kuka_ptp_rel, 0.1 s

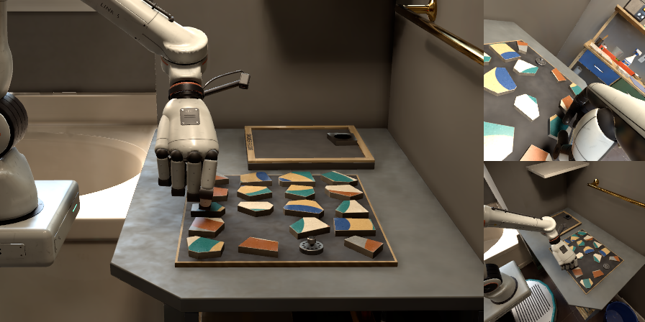R joints 2 -2 129 -63 67 91, 472 -143 23, 0 0 -100, 9 -100 0, 3, tips 24 48 155, 26 84 156, 9 62 105, -14 57 94, -30 56 85. Torso joints 381. Base. Camera 520 -1418 535, 2 95 -32, 100 -2 0

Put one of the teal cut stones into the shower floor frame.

PTP_REL {A1 0.00, A2 0.17, A3 0.14, A4 -0.06, A5 -0.27, A6 0.35}
GRIP(3.1)
